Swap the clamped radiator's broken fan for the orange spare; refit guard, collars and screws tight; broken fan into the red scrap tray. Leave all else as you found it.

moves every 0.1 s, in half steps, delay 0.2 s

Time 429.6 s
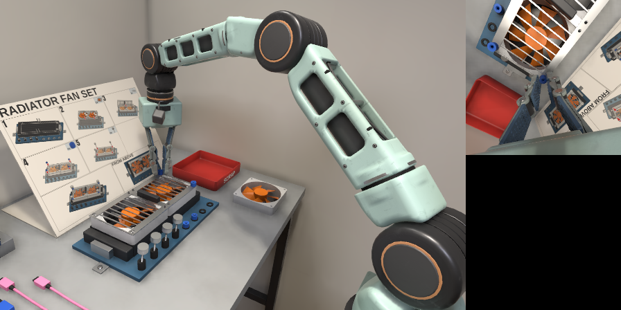C524 R458602455500600501408500460014e522513397

R500490500500500500495
R502474499
R507466495
R515472490
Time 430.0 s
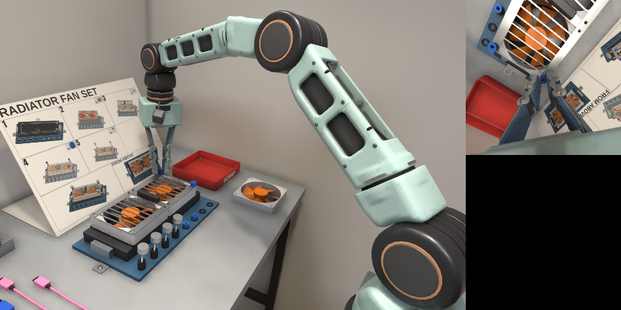C524 R458602455500600501408500460014e522513396

R535486478
R555494464
R570498454
R581498448
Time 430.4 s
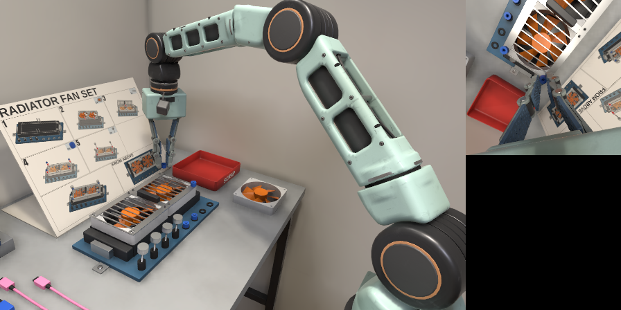C524 R462596453500600501408500460014e525508393

R581498448e559448459
R576498452e552458463
R561504462
R540512474
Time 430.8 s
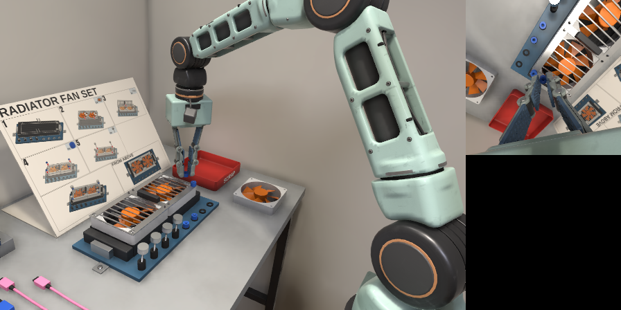C524 R479596442499600502408500460014e538494384

R524524485
R512540493
R504550499
R498556501
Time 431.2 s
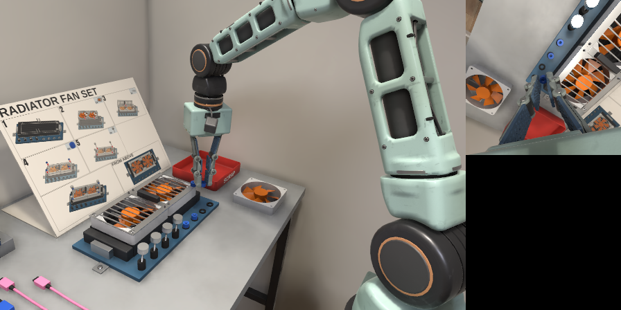C524 R488598435499600501408500460014e544489378

R498552501
R500546500
R500532500
R500514500
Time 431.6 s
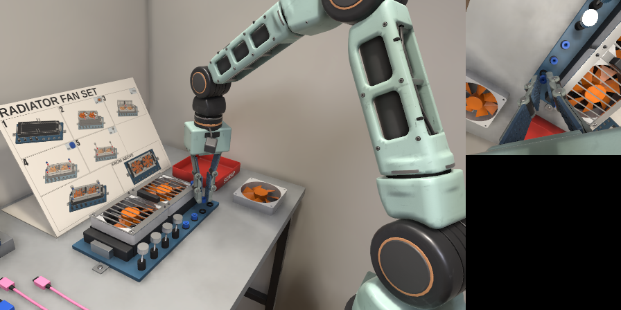C524 R489610435500600501408500460014e541493383

hold
hold
R500506500
R500510500
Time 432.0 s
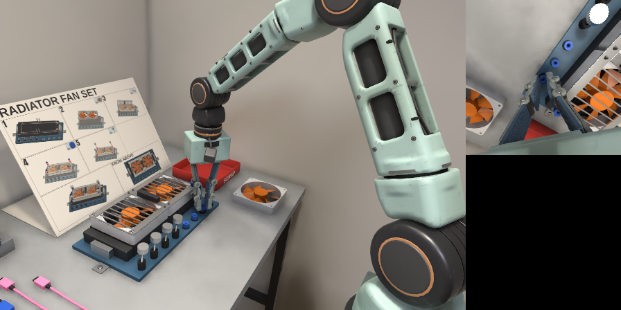C524 R489614435500600501408500460014e540494384

R499508498
hold
R502502499
hold
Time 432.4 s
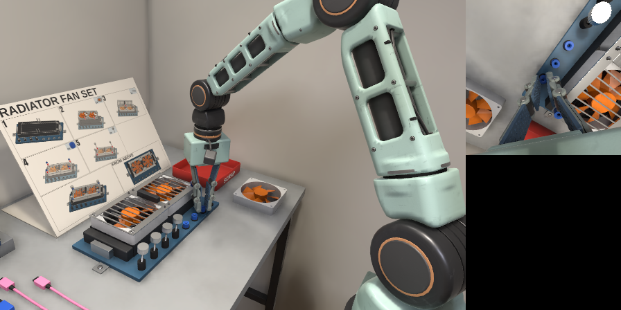C524 R489616435500600501408500460014e539494385

R501500502500500500511
hold
hold
hold
